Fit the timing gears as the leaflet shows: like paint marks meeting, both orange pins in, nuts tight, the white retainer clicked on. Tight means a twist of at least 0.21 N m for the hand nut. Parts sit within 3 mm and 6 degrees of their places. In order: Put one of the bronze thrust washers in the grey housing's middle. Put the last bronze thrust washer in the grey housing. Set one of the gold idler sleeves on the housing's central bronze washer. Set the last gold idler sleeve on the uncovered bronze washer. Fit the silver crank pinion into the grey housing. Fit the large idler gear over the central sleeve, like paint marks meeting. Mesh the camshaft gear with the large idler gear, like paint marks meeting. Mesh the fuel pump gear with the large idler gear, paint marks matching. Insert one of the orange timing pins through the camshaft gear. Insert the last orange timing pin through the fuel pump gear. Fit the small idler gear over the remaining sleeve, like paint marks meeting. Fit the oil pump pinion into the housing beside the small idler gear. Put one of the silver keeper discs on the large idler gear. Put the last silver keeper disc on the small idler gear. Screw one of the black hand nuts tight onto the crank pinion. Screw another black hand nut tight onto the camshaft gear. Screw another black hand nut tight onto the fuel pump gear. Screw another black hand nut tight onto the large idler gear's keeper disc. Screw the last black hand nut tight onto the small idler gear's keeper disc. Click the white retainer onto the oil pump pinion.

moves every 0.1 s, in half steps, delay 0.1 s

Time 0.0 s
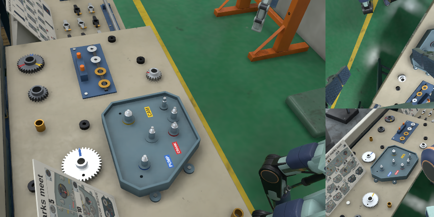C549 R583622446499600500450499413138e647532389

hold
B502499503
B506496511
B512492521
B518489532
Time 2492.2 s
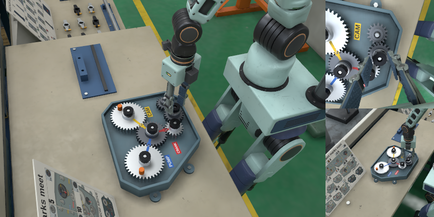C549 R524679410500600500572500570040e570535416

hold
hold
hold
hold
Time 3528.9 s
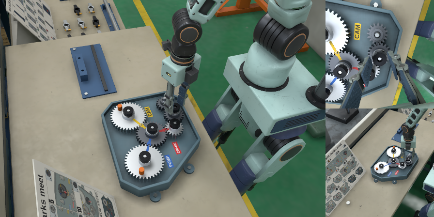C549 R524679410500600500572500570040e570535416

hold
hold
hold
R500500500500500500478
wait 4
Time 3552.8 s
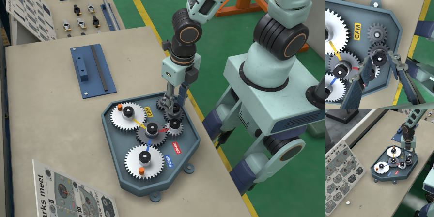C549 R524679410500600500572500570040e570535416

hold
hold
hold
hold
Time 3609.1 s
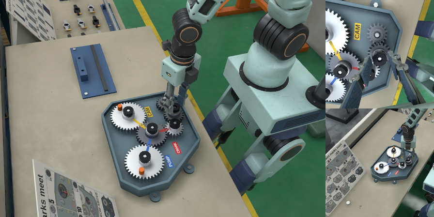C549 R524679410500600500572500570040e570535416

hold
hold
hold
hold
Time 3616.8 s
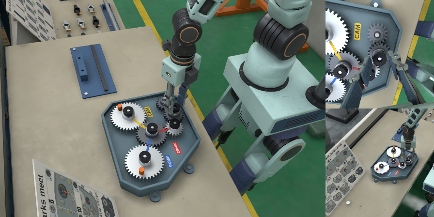C549 R524679410500600500572500570040e570535416

hold
hold
hold
hold
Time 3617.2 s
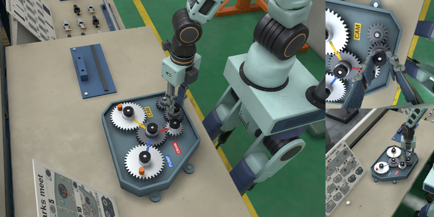C549 R524679410500600500572500570031e570535416

hold
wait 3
R500500500500500500515
R500500500500500500509
hold
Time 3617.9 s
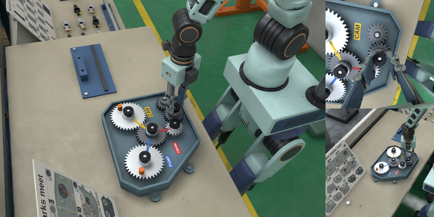C549 R524679410500600500572500570038e570535416

hold
hold
hold
hold
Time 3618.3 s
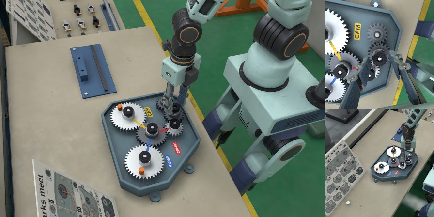C549 R524679410500600500572500570045e570535416

hold
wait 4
R500500500500500500478
hold
hold
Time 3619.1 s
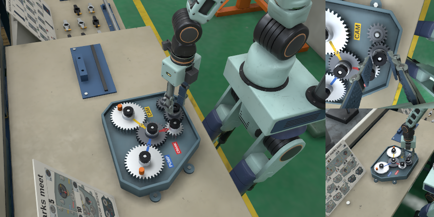C549 R524679410500600500572500570036e570535416

hold
hold
hold
hold
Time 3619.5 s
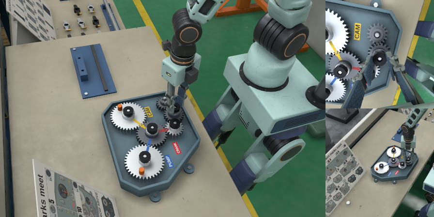C549 R524679410500600500572500570031e570535416

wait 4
R500500500500500500514
R500500500500500500509
hold
hold
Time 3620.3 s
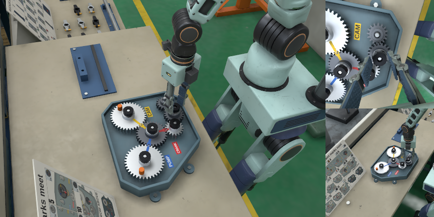C549 R524679410500600500572500570040e570535416

hold
hold
hold
hold
R500500500500500500478
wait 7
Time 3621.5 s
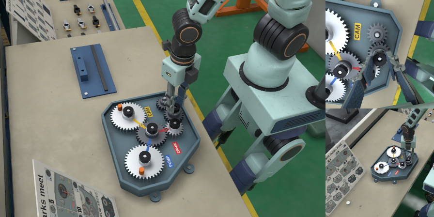C549 R524679410500600500572500570032e570535416

hold
hold
hold
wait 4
R500500500500500500514
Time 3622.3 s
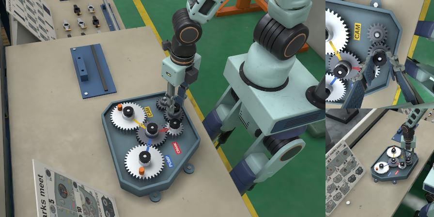C549 R524679410500600500572500570031e570535416

R500500500500500500509
hold
hold
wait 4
R500500500500500500478
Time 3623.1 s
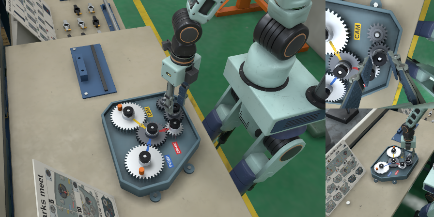C549 R524679410500600500572500570040e570535416

hold
hold
hold
hold
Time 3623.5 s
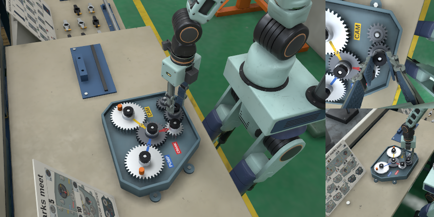C549 R524679410500600500572500570032e570535416

hold
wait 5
R500500500500500500514
R500500500500500500509
hold
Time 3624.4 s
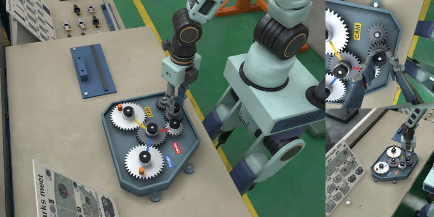C549 R524679410500600500572500570032e570535416

hold
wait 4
R500500500500500500478
hold
hold
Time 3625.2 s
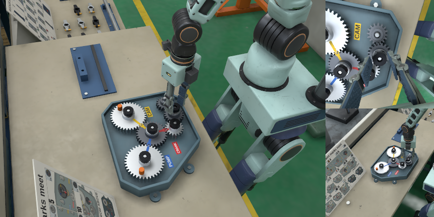C549 R524679410500600500572500570038e570535416

hold
hold
hold
hold
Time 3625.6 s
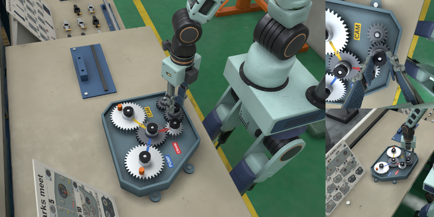C549 R524679410500600500572500570031e570535416

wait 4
R500500500500500500515
R500500500500500500509
hold
hold
